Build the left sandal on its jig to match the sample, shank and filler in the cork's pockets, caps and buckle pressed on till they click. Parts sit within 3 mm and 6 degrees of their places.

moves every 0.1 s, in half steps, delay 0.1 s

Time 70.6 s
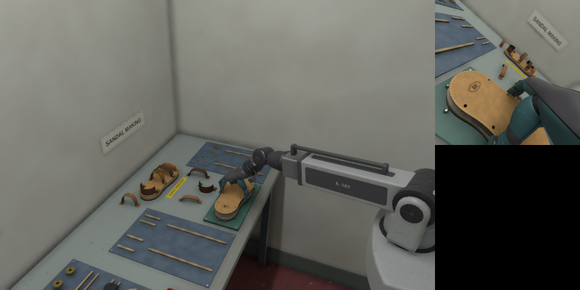C530 R514724539500600501408499540090t516496622i523600620m506601622r492528564l483531556e559669514

R500514500
R499518502
R499514502t499519501i500494502
R499506502
hold
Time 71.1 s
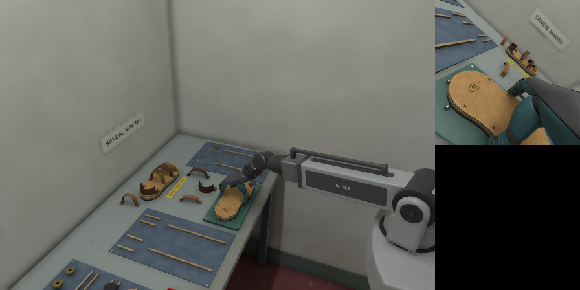C530 R514727539499600501408499540090t515496622i523600620m506601623r492528564l483531556e559671514

hold
Rt499515501i500496501m500490501
Rt500505500i500499500m500497500r500500499
Rt500499500i500501500m500501500r500500501l500501500
Rr499500500l500500499
Rt500499500m500501500r500500499l500499500
Rt500499500i500501500r500500499l500499500
Rt500497500i500503499m500503500
Rt500496500
Rr500500501l500500501
Rr500500503l500501508
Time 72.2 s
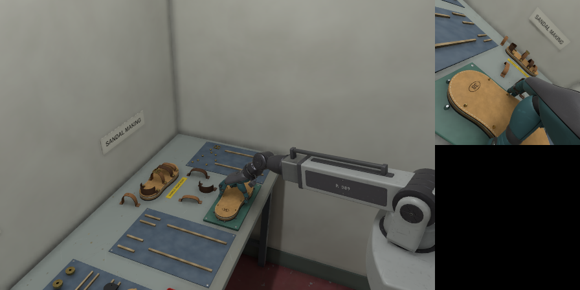C530 R514727539499600501408499540093t516491622i524604619m507606622r492528564l483530556e559672514

R500498500m500499500r499502509l500500507
R500484500r499501507l500501510
R499468502t499500500l500501506
R499462502r500501503
R500466500r500501503l500501502
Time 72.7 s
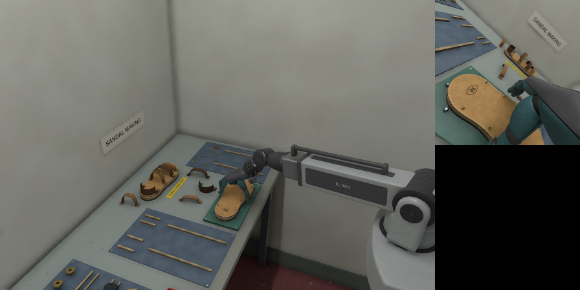C530 R514721539500600501408499540093t515490622i524604619m507605622r492530573l482531566e559667514

R497480501r500501503l500501502
Rr500501503l500501502
Rl500501502
Rl500501503
R500500500
Rl500500502
hold
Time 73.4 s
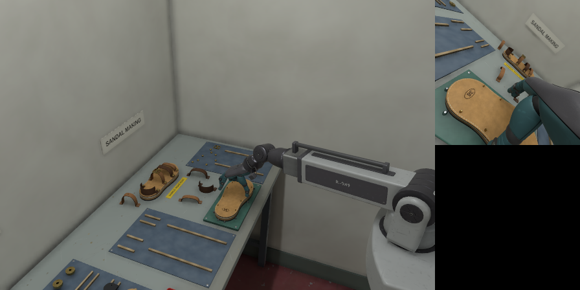C530 R514719539499600501408499540093t515490622i524604619m507605622r492531578l482532570e559665514

R499500502
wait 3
Ri499500500m499494501
Ri496500500m498472499
Ri494500500m498451488
Ri493499500m500445474
Rm501458467
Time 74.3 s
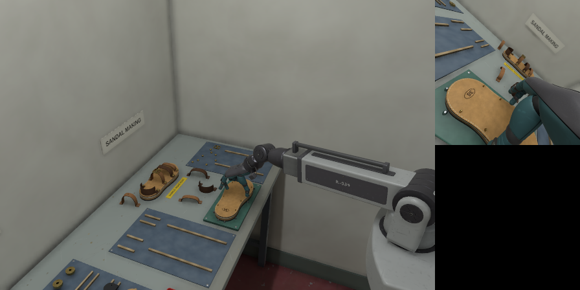C530 R514719539499600501408499540077t515490622i518604619m504559613r492531578l482532570e559665514

Ri498500500
hold
Rm501497494
R500498504500498500500t500502500i500498501
R505488521500496500500t500505500i499496501
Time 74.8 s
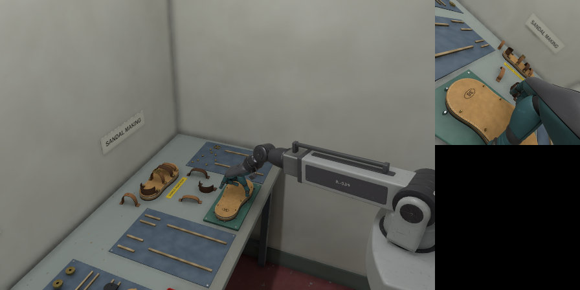C530 R514719539499600501408499539065t515490622i516604619m506537588r492531578l482532570e559665514

R509480544500492500500t500505500
R516480577498486499500t500505500i500497501
R523486603498482499500
R524492612498482499500
R524496607499482497500t500502500
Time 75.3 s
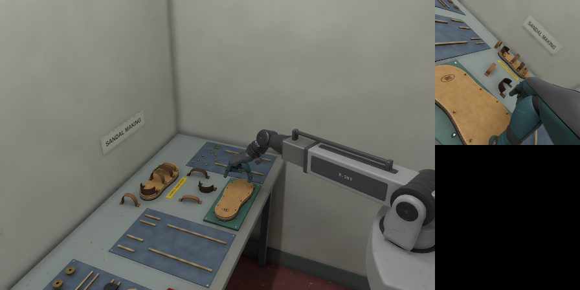C530 R520714561500600500404500527056t515497622i515599620m507536587r492531578l482532570e563661537

R519498586501486498500t500508501i500494502m500499498r500500498l501500499
R514500561500492500500t500499500i500499500m499500500r499500500l500500501
R508500531500496500500t500498500
R501500509m500500501l500500501
hold
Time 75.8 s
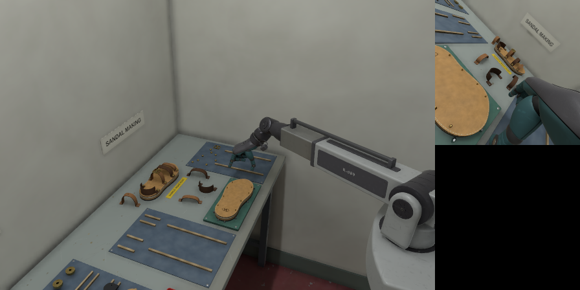C530 R524714575500600500402500519055t515497622i516597620m506536586r491531578l481532571e565661552

hold
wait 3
R497502501
hold
hold
R498500499
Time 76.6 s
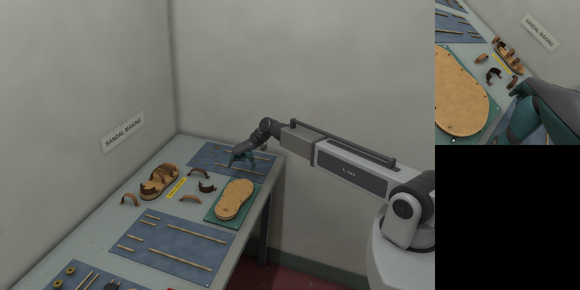C530 R523714575500600500402500519055t515497622i516598620m506536587r491531578l481532571e564661552

hold
B502502500
B507509500
B515520500
B523529500
B529537500
